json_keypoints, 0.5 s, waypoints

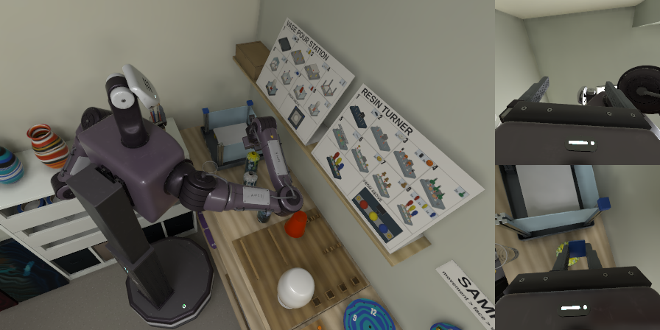R 536 -157 236, 48 18 -86, 71 -66 26, 30. L 230 184 429, 0 0 100, -95 32 0, 110. Base. Camera -255 -559 1174, 55 30 -78, 58 -81 9
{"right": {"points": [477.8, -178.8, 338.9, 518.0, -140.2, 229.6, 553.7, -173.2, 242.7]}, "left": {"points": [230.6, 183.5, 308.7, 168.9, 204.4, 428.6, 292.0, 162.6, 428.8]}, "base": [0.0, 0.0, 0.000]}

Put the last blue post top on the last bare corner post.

{"right": {"points": [458.0, -58.0, 337.5, 474.5, -26.2, 222.5, 491.0, -37.5, 223.5]}, "left": {"points": [230.6, 184.9, 308.6, 168.8, 205.6, 428.5, 291.9, 163.8, 428.7]}}
